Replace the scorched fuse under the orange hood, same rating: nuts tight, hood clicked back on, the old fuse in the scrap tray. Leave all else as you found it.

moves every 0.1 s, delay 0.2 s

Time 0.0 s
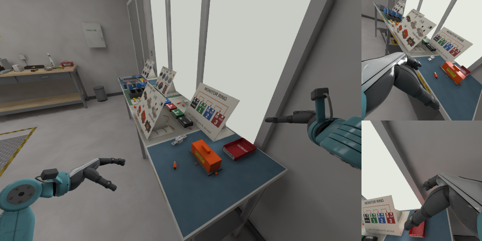C532 R587552340474544586596500529096t515488623i521606624m504606625e630563257 L448600324589545509516487402096t515512623i521394624m504394625e424616237 E503532

hold
B500501497
B499505488
B498511476
B497516464
B496521454
B495525445
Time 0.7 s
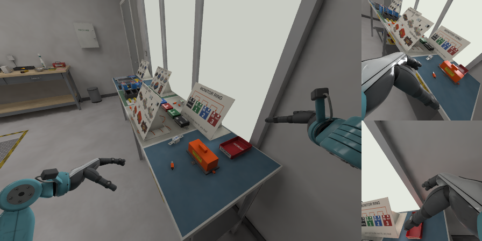C532 R587552340474544586596501529096t515488623i521606624m504606625e630563259 L448600324589545509516487402096t515512623i521394624m504394625e424616236 E503532

B495528437
B495531431
B495533426
B494534423
B494534423
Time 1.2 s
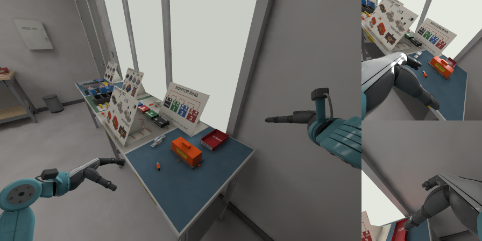C532 R587552340474544586596500529096t515488623i521606624m504606625e631562261 L448600324589545509516487402096t515512623i521394624m504394625e425616235 E503532

B495534425
B495533428
B495530432
B495527439
B496523448
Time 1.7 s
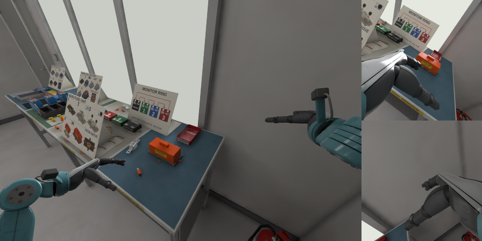C532 R587552340474544586596500529096t515488623i521606624m504606625e630562257 L448600324589545509516487402096t515512623i521394624m504394625e424616237 E503532

B497519457
B497514468
B498509480
B499504491
hold
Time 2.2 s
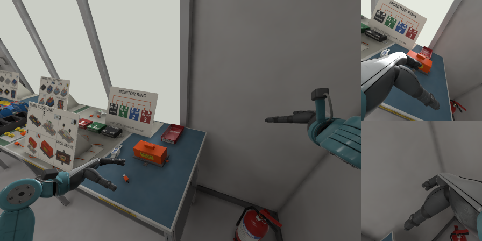C532 R587552340474544586596500529096t515488623i521606624m504606625e631562258 L448600324589545509516487402096t515512623i521394624m504394625e424616236 E503532

B500500499
B500501497
B499502494
B499503493
B499504492
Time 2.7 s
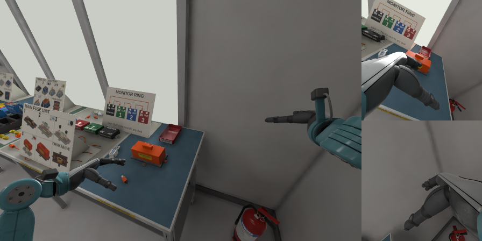C532 R587552340474544586596500529096t515488623i521606624m504606625e630563257 L448600324589545509516487402096t515512623i521394624m504394625e424616237 E503532

B499505491
B499505489
B499505488
B499506487
B499506486
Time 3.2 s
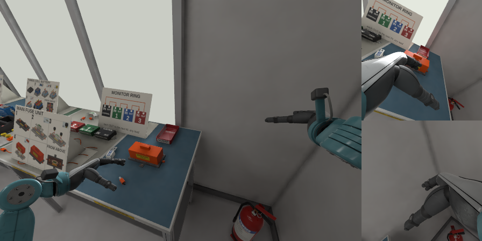C532 R587552340474544586596500529096t515488623i521606624m504606625e630562257 L448600324589545509516487402096t515512623i521394624m504394625e424616237 E503532

B499506485
B498507485
B498507484
B498507483
B498508483
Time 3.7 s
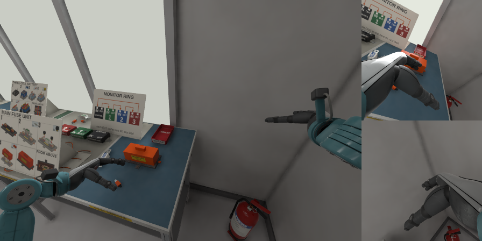C532 R587552340474544586596500529096t515488623i521606624m504606625e630562257 L448600324589545509516487402096t515512623i521394624m504394625e424616237 E503532

B499508483
B499508482
B498508482
B498508483
B498507483
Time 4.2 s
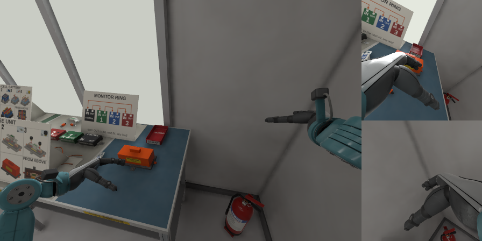C532 R587552340474544586596500529096t515488623i521606624m504606625e630562258 L448600324589545509516487402096t515512623i521394624m504394625e424616236 E503532

B499507483
B499507484
B498507485
B498507485
B499506486
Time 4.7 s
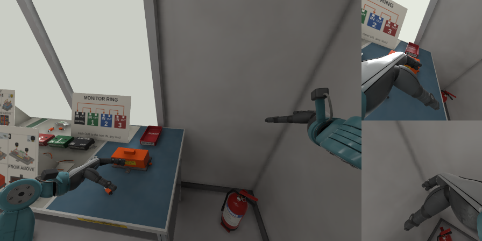C532 R587552340474544586596500529096t515488623i521606624m504606625e630562257 L448600324589545509516487402096t515512623i521394624m504394625e424616236 E503532

B499506487
B499505488
B499505489
B499504491
B499503492
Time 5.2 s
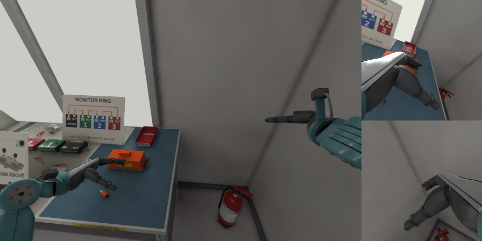C532 R587552340474544586596500529096t515488623i521606624m504606625e630563257 L448600324589545509516487402096t515512623i521394624m504394625e424616237 E503532

B499503494
B500502495
B500502496
hold
hold
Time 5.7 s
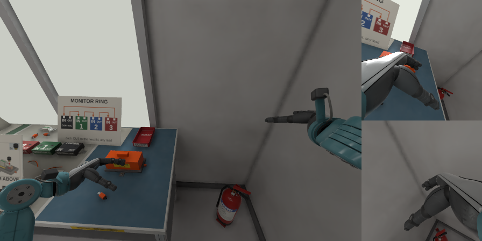C532 R587552340474544586596500529096t515488623i521606624m504606625e630563257 L448600324589545509516487402096t515512623i521394624m504394625e424616237 E503532

hold
hold
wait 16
B500507499
B500521496
B500537492
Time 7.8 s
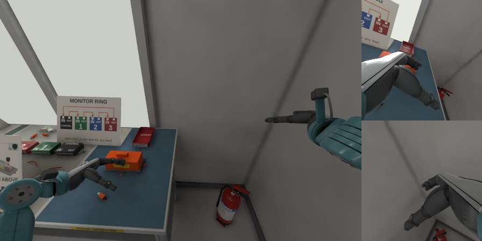C532 R587552340474544586596500529096t515488623i521606624m504606625e630563257 L448600324589545509516487402096t515512623i521394624m504394625e424616237 E503532

B499546490
B499545491
B500536493
B500521496
B500506495
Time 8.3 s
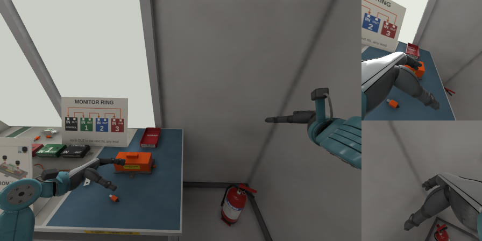C532 R588551340474544586596500529096t515488623i521606624m504606625e631563257 L448600324589545509516487402096t515512623i521394624m504394625e425616237 E503532

B500500486
B499502471
B499506456
B499508444
B499509435
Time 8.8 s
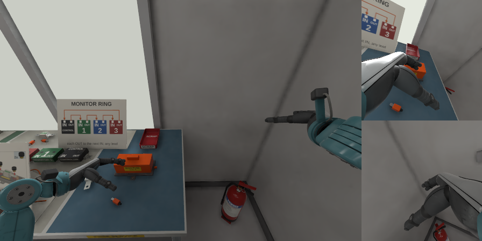C532 R587552340474544586596501529096t515488623i521606624m504606625e629562257 L448600324589545509516487402096t515512623i521394624m504394625e423616237 E503532

B499510430
B499511429
B499510432
B499509438
B499507447
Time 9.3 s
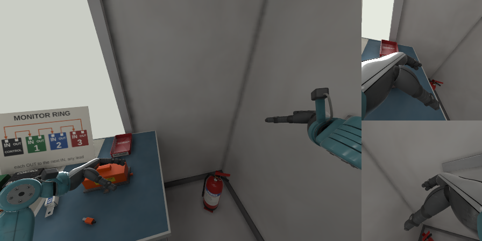C532 R587552340474544586596500529096t515488623i521606624m504606625e630562257 L448600324589545509516487402096t515512623i521394624m504394625e424616237 E503532

B499506460
B499504475
B500501489
hold
hold
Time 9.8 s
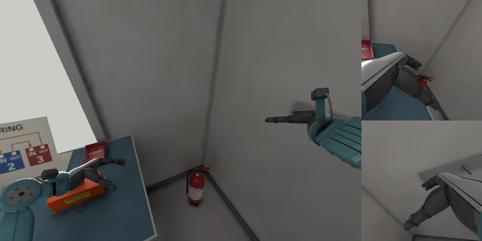C532 R587552340474544586596500529096t515488623i521606624m504606625e630562257 L448600324589545509516487402096t515512623i521394624m504394625e424616237 E503532

hold
hold
hold
hold
E508501
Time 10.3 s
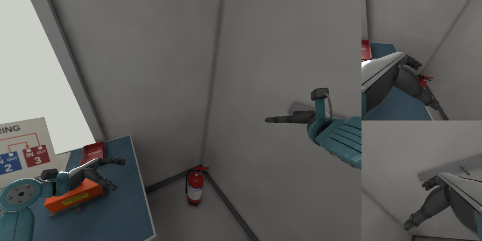C532 R587552340474544586596500529096t515488623i521606624m504606625e630563257 L448600324589545509516487402096t515512623i521394624m504394625e424616237 E503532

E532505
E565509
E597514
E615516
E616517
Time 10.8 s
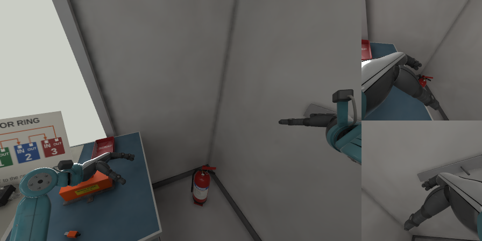C533 R599551330484544588598500518096t515488623i521606624m504606625e632562242 L459600330589545499505487401096t515512623i521394624m504394625e425615246 E510533

E598514
E564509
hold
hold
hold
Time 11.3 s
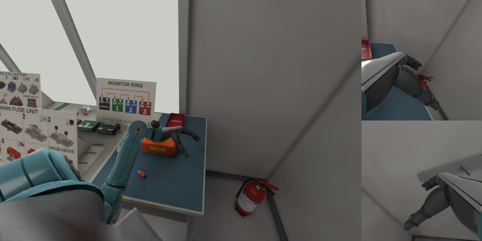C537 R639550266533544584593500463096t515488623i521606624m504606625e621560174 L519598339575545452452487413096t515512623i521394624m504394625e446614286 E541538

hold
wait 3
L497501502
L488504507500498502500
L475507515500495504500e476494503
L460509522501492506500e462489505
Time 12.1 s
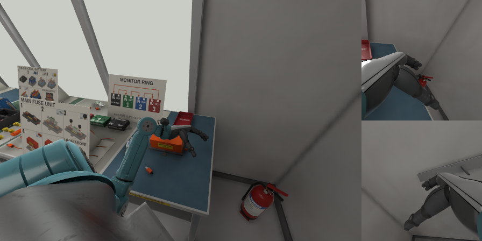C538 R640550260536544582591500459096t515488623i521606624m504606625e618560169 L523598339573545449449487415096t515512623i521394624m504394625e449614288 E544538

L447507529502491508500e452483507
L439501534503490509500e447476509
L436491536504490510500e444467511
L437481536506490510500e445460513
L445470534508492509500e450454515
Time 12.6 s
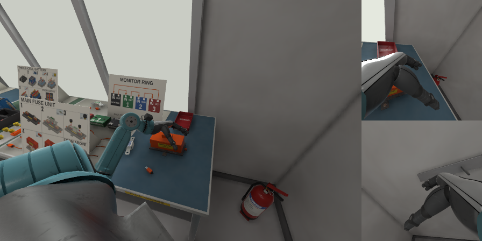C538 R640549260536544582591500459096t515488623i521606624m504606625e618560169 L505601350574553458460484410096t515512623i521394624m504394625e429606291 E544538

L457462531509495508500e458452517
L470457527510497507500e467452518
L482459522509498505500e476456517
L492464517507500504500e485464516
L497472512505501503500e491473513
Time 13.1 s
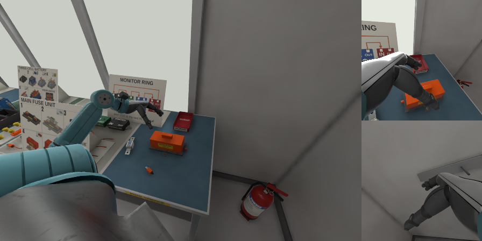C538 R640549260536544582591500459096t515488623i521606624m504606625e618560169 L475586370568570478476493403096t515512623i521394624m504394625e405583299 E544538

L500482507503501501500e495484507
hold
L500499500501500500500
hold
L500500500
